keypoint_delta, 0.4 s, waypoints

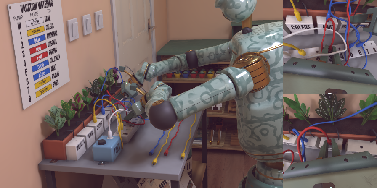R -161 555 1720, -78 62 -5, -6 0 100, 12. L -86 580 1583, -64 62 46, 58 -1 81, 12. Base. Camera 632, -2 29 96, 100 6 0

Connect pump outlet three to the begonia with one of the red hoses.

R500498500501502485500502515 L500500500507499508495500492 B500500500
